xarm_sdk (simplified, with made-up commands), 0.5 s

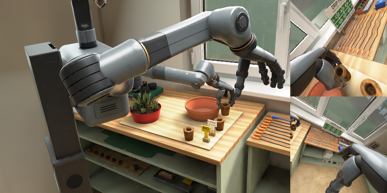R 383 -449 1204, 0 0 -100, 100 0 0, 96, tips 17 -13 122, 29 106 123, 6 107 125, -18 107 121. L 662 -7 905, -1 -1 -100, -99 10 1, 40, tips 17 -16 123, 26 -72 124, 6 -73 124, -13 -40 60. Base. Camera -189 -998 1520, 37 84 -39, 89 -44 -10
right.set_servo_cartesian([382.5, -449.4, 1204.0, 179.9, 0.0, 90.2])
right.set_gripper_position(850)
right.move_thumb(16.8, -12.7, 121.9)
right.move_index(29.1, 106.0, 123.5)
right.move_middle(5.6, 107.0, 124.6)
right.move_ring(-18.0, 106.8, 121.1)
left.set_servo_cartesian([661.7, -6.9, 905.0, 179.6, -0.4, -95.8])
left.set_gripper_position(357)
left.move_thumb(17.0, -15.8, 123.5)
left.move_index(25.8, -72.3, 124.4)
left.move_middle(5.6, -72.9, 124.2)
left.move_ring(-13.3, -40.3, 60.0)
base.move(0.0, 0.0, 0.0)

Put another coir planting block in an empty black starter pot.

right.set_servo_cartesian([382.5, -449.2, 1204.3, 179.8, 0.0, 90.2])
right.move_index(29.1, 105.9, 123.5)
left.set_servo_cartesian([648.9, 57.7, 953.3, 179.8, -0.3, -97.3])
left.set_gripper_position(223)
left.move_thumb(18.0, -27.8, 121.5)
left.move_index(24.9, -66.5, 123.5)
left.move_middle(5.6, -67.1, 122.6)
left.move_ring(-13.3, -41.3, 57.0)
